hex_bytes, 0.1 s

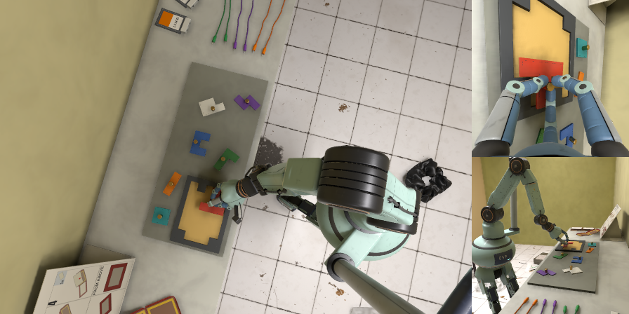R -80 958 -66, -65 70 -30, -69 -37 63, 11, tips 0 -12 147, 10 5 146, -14 9 147. Camera 1023, 0 100 10, 100 0 0

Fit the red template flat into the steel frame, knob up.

800800800800800800FFF800800800800800800800800800
